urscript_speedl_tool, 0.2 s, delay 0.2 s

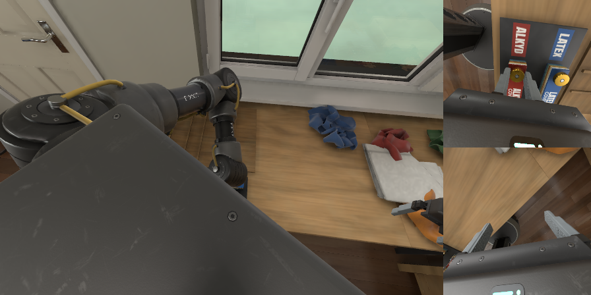R 574 564 62, 0 100 0, 77 0 -64, 110. L -40 699 164, -1 100 0, 24 0 97, 29. Head 40 60. Camera 1494, 0 87 50, 100 0 0

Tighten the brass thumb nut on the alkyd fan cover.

speedl(in_tool([0.000, 0.000, 0.000, 0.00, 0.00, 0.00]), a=5) # right
rq_move(0) # right
speedl(in_tool([0.000, 0.001, 0.000, 0.01, 0.02, 1.61]), a=5) # left
rq_move(255) # left
set_head([0.00, 0.00])
